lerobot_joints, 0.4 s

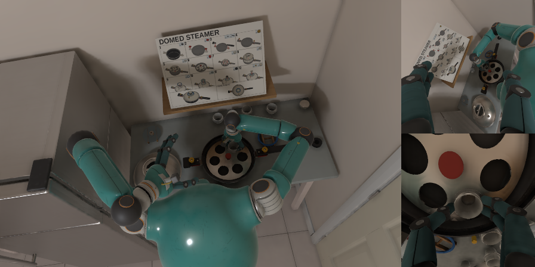R joints 73 60 -56 118 -98 95 -154, 412 -179 907, 1 0 -100, 71 71 1, 46, tips 0 -32 145, 12 31 146, -12 31 146. L joints 158 49 -23 118 -68 109 -48, 103 10 1434, 70 -55 -45, -67 -29 -68, 126, tips 0 75 145, 12 -74 147, -12 -74 147. Torso joints 465. Base. Camera -279 -93 2178, 53 5 -85, -11 -99 -12
{"right_j1.pos": 72.7, "right_j2.pos": 60.3, "right_j3.pos": -55.6, "right_j4.pos": 117.7, "right_j5.pos": -98.5, "right_j6.pos": 94.7, "right_j7.pos": -154.4, "right_grip.pos": 36, "right_thumb_x.pos": 0.0, "right_thumb_y.pos": -31.7, "right_thumb_z.pos": 145.5, "right_index_x.pos": 11.5, "right_index_y.pos": 30.6, "right_index_z.pos": 146.4, "right_middle_x.pos": -11.5, "right_middle_y.pos": 31.3, "right_middle_z.pos": 146.5, "left_j1.pos": 158.1, "left_j2.pos": 48.8, "left_j3.pos": -23.4, "left_j4.pos": 118.4, "left_j5.pos": -67.8, "left_j6.pos": 108.9, "left_j7.pos": -47.5, "left_grip.pos": 100, "left_thumb_x.pos": 0.0, "left_thumb_y.pos": 75.1, "left_thumb_z.pos": 145.4, "left_index_x.pos": 11.5, "left_index_y.pos": -74.1, "left_index_z.pos": 146.5, "left_middle_x.pos": -11.5, "left_middle_y.pos": -74.1, "left_middle_z.pos": 146.5, "t1.pos": 465.1, "forward.pos": 0.0, "left.pos": 0.0, "turn_left.pos": 0.0}

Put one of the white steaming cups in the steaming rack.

{"right_j1.pos": 72.7, "right_j2.pos": 60.3, "right_j3.pos": -55.6, "right_j4.pos": 117.7, "right_j5.pos": -98.4, "right_j6.pos": 94.8, "right_j7.pos": -154.4, "right_grip.pos": 40, "right_thumb_x.pos": 0.0, "right_thumb_y.pos": -34.9, "right_thumb_z.pos": 145.8, "right_index_x.pos": 11.5, "right_index_y.pos": 34.0, "right_index_z.pos": 146.6, "right_middle_x.pos": -11.5, "right_middle_y.pos": 34.5, "right_middle_z.pos": 146.6, "left_j1.pos": 158.1, "left_j2.pos": 48.8, "left_j3.pos": -23.4, "left_j4.pos": 118.4, "left_j5.pos": -67.8, "left_j6.pos": 108.9, "left_j7.pos": -47.5, "left_grip.pos": 100, "left_thumb_x.pos": 0.0, "left_thumb_y.pos": 75.1, "left_thumb_z.pos": 145.4, "left_index_x.pos": 11.5, "left_index_y.pos": -74.1, "left_index_z.pos": 146.5, "left_middle_x.pos": -11.5, "left_middle_y.pos": -74.1, "left_middle_z.pos": 146.5, "t1.pos": 465.1, "forward.pos": 0.0, "left.pos": 0.1, "turn_left.pos": 0.0}
